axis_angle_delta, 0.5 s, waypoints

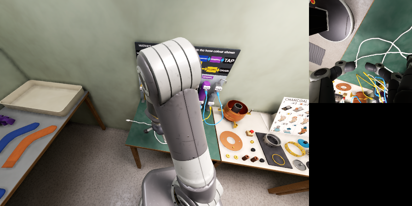R 410 29 953, 5 -22 -97, 98 20 1, 24, tips 0 -25 158, 30 125 157, 0 22 160, -30 124 157. Base. Head -8 48. Camera 18 146 1712, 66 -9 -74, -14 -99 0

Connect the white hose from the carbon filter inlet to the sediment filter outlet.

position: -9.2 -15.0 -5.8; rotation: 0.08 0.15 -0.99 34.9; gripper: 2.4; thumb: 0.0 0.0 0.0; index: 0.0 0.0 0.0; middle: 0.0 0.0 0.0; ring: 0.0 0.0 0.0
base: 0.0 0.0 0.0
